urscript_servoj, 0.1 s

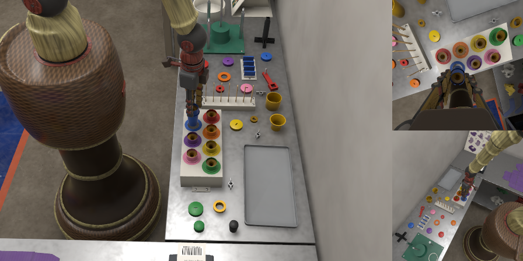R joints 17 13 38 108 0 20 0, 449 -127 159, 0 0 -100, -31 -95 0, 36. Torso joints 356. Camera 474 -974 1093, -1 62 -78, 100 1 0
servoj([0.2984, 0.2310, 0.6673, 1.8889, 0.0071, 0.3551, 0.0056])
rq_move(185)
set_torso([0.356])

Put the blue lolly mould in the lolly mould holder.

servoj([0.2986, 0.2785, 0.6837, 1.8696, 0.0082, 0.3101, 0.0039])
rq_move(194)
set_torso([0.360])
